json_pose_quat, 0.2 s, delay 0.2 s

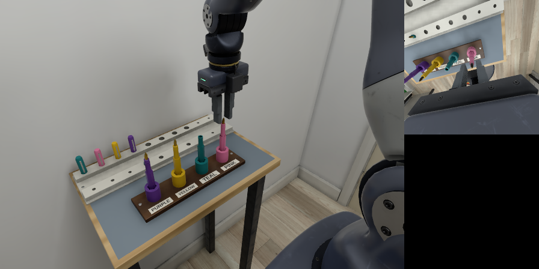R 463 -92 130, -1 0 -100, 0 -100 0, 23. Base. Camera 81 258 434, 66 -49 -57, -61 -79 -3
{"arm": {"position": [0.463, -0.092, 0.130], "rotation": [0.000, -1.000, -0.001, 0.003], "gripper": 0.023}, "base": [0.000, 0.000, 0.000]}

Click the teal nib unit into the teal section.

{"arm": {"position": [0.489, -0.050, 0.158], "rotation": [0.000, -1.000, -0.001, 0.001]}}
